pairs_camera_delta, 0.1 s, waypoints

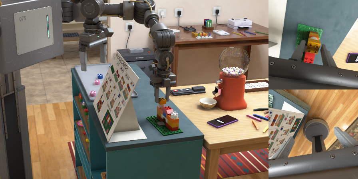R -150 -97 1476, -2 93 36, -51 30 -81, 110. L 129 45 1843, -2 93 37, 93 -12 36, 43. Base. Camera 803, 2 -93 -36

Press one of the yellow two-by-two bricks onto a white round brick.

R: position x=-1 y=-1 z=+0 rotation rx=+0.0 ry=+0.0 rz=-0.1 | L: position x=+0 y=-1 z=-1 rotation rx=-0.4 ry=+0.0 rz=-0.3 grip=+1 | base forward=+0 left=+0 turn_left=+0.0
